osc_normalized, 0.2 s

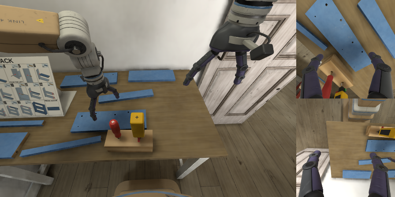R 361 -196 321, 0 0 -100, 0 100 0, 126, tips 0 -74 146, 0 74 147. L 428 166 131, -1 0 -100, 84 -54 -1, 122, tips 0 70 146, 0 -69 147. Base. Camera 102 -3 543, 66 -2 -75, -4 -100 0

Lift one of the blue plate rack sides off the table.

[0.000, 0.000, 0.000, 0.000, 0.000, 0.000, -1.00, 0.000, 0.000, 0.000, 0.000, 0.000, 0.000, 0.004, 0.038, -0.234, 0.000, 0.000, 0.532, -0.93, 0.000, 0.000, 0.000, 0.000, 0.000, 0.000, 0.000, 0.000, 0.000]
